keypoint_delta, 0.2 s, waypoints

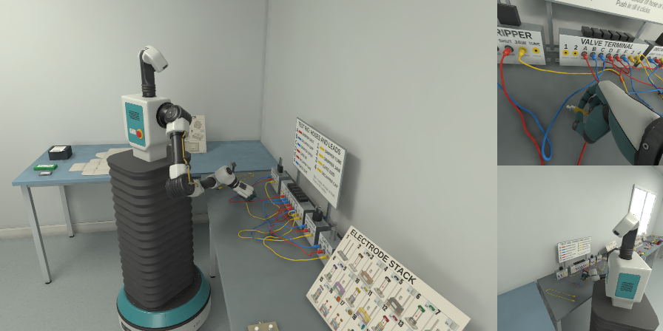R 26 816 1565, 11 90 41, 96 0 -26, 0, tips 18 36 106, 20 55 109, 7 46 61, -10 43 55, -23 43 50. Base. Camera 846, 1 37 93, 100 -4 0

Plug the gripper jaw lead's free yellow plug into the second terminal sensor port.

R509472499501500499501500498t500511494i501488493m500500501r500500499l501499500 B500500500
